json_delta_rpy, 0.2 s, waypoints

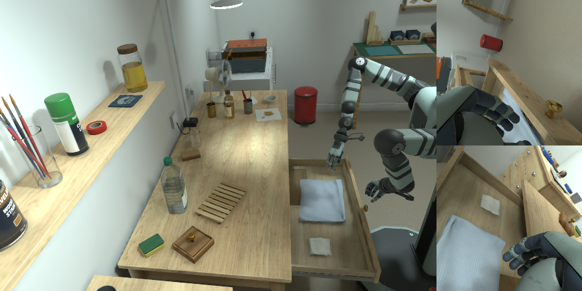R 430 -22 882, 0 -1 -100, 50 86 0, 48, tips 12 9 105, 18 70 106, 3 69 105, -11 70 102. L 290 138 823, 35 0 -93, 3 100 1, 23, tips 12 -22 104, 17 -57 106, 4 -57 105, -11 -57 102. Base. Camera 672 1285 1858, 21 -81 -54, -98 -18 -10

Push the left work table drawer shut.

{"right": {"position": {"x": 0.2, "y": -9.9, "z": 1.0}, "rotation": {"roll": 0.0, "pitch": 0.0, "yaw": -1.2}, "grip": 0.65, "thumb": {"thumb_x": 0.0, "thumb_y": -3.0, "thumb_z": 0.0}, "index": {"index_x": 0.0, "index_y": 2.0, "index_z": 0.0}, "middle": {"middle_x": 0.0, "middle_y": 3.0, "middle_z": 0.0}, "ring": {"ring_x": 0.0, "ring_y": 3.0, "ring_z": 0.0}}, "left": {"position": {"x": -2.4, "y": 0.4, "z": -6.9}, "rotation": {"roll": 0.0, "pitch": -0.1, "yaw": 0.0}, "grip": 0.20, "thumb": {"thumb_x": 0.0, "thumb_y": -4.0, "thumb_z": 0.0}, "index": {"index_x": 0.0, "index_y": 5.0, "index_z": 0.0}, "middle": {"middle_x": 0.0, "middle_y": 4.5, "middle_z": 0.0}, "ring": {"ring_x": 0.0, "ring_y": 4.0, "ring_z": 0.0}}, "base": {"forward": 0.2, "left": 0.0, "turn_left": 0.0}}
